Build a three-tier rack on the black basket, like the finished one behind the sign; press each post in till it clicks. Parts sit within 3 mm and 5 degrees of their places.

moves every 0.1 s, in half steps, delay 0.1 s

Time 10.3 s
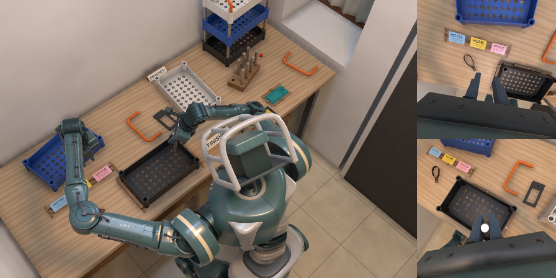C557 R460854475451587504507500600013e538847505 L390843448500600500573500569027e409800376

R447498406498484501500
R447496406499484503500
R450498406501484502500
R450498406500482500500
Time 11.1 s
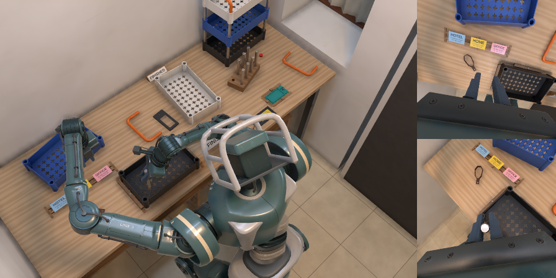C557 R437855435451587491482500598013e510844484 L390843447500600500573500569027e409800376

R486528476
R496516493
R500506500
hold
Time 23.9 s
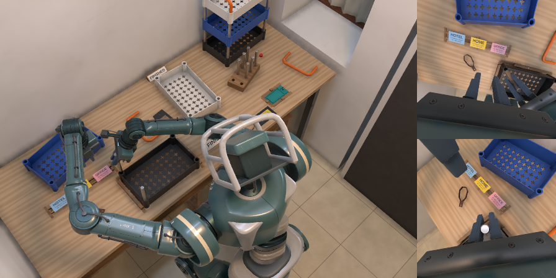C557 R409860460451586489478500598013e505834483 L390843448500600500573500569027e409800376

R500492500
R500514500
R501518502
R501510502
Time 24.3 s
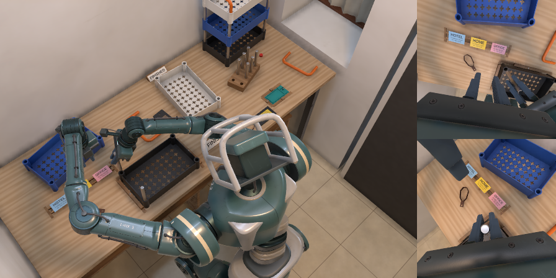C557 R409859460451587489478501598013e505835482 L390843448500600500573500569027e409800376

hold
hold
hold
R500512500
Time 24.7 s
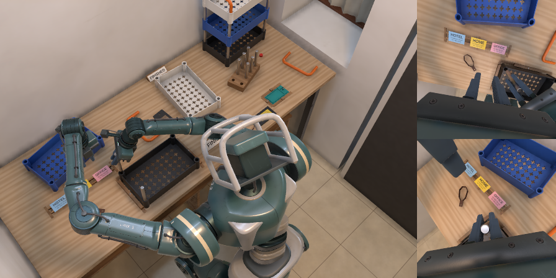C557 R409860460451587489478500598013e505835482 L390843448500600500573500569027e409800376

R498524501
R498532501
R500532500
R500532500
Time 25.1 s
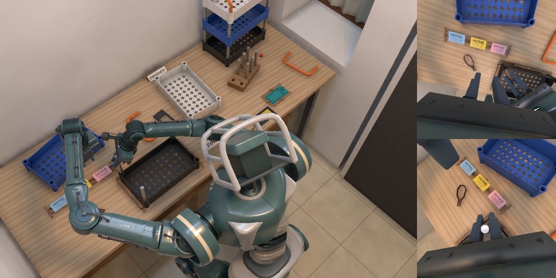C557 R409866460451587489478500598013e506838482 L390843448500600500573500569027e409800376

R500530500
R500532500
R500534500
R500528500
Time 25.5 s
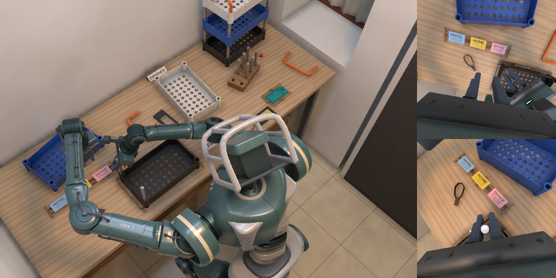C557 R409870460451586489478500598013e507840482 L390842447500600500573500569027e409800376

R498528501
R498526501499500498500
hold
hold
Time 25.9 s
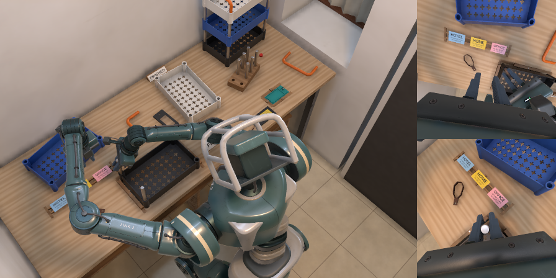C557 R409871460451586489478500598013e507841481 L390843447500600500573500569027e409800376

R498508501
R498502501499500498514
hold
R499498498
hold
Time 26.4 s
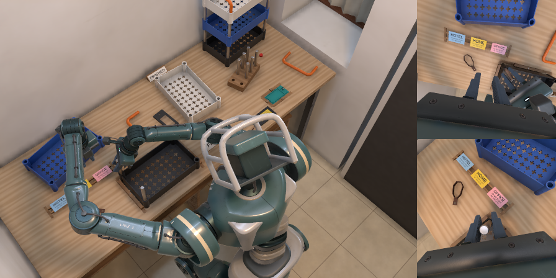C557 R409872460452587489478500598027e507841481 L390843448500600500573500569027e409800376

R500494500
R500470500
R501440502
R504422502500502500500
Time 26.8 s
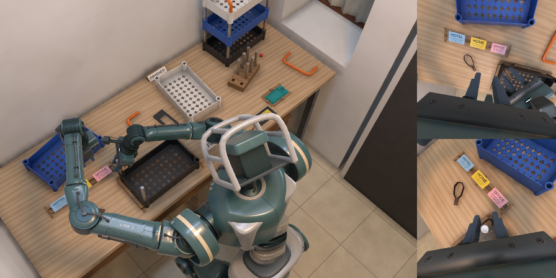C557 R409867460452587489478501598027e506838482 L390843448500600500573500569027e409800376

R509422511500506500500e497456517
R530440538500510500500e517474537
R553464565500514500500
R565486579500516500500
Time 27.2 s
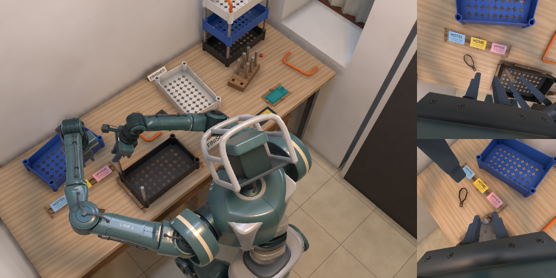C557 R414852465451587492484500599027e509833489 L390843447500600500573500569027e409800376

R570498583500518500500
R573504584500518500500
R573504584500516500500
R571504585499516498500
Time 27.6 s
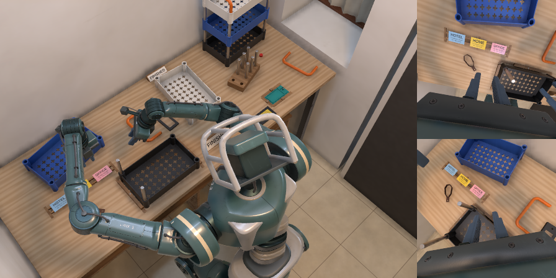C557 R429852483450586498497500600027e524838501 L390843448500600500573500569027e409800376

R571504585499518498500
R571504585500518500500
R571502585500518500500
R573504584501516497500e573500531
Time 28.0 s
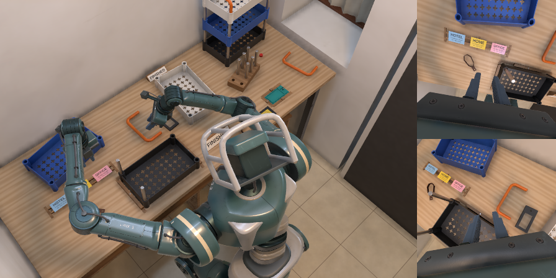C557 R445852502450586505510500600027e540841509 L390843448500600500573500569027e409800376

R573502584502516499500
R571502585500518500500
R571504585500518500500
R573502584500518500500
